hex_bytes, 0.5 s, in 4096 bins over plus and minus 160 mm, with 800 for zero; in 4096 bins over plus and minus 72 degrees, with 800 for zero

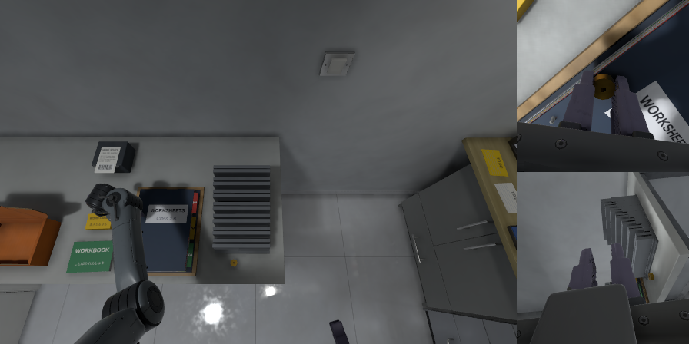R 211 771 -112, -25 3 97, 10 99 0, 20. L -448 879 219, 0 100 0, 77 0 64, 22. Base. Head 0 66. Camera 922, 0 91 41, 100 0 0

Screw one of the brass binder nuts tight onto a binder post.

800800800800800800C977FD7FA8027FC7FABD9FF8800800800800800
